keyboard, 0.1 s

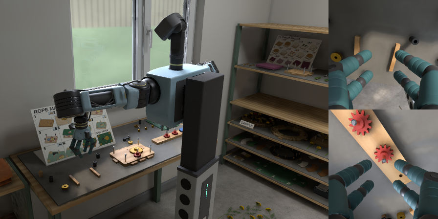R 32 727 1681, 0 100 0, 11 0 -99, 32, tips 18 -24 131, 19 24 131, -19 24 131, -19 -23 131. L -366 692 1254, 0 100 0, 61 0 80, 33, tips 19 25 131, 19 -25 131, -19 -25 131, -19 25 131. Base. Camera 820, 1 34 94, 100 -4 0

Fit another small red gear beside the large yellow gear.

R> a1 f8 s1
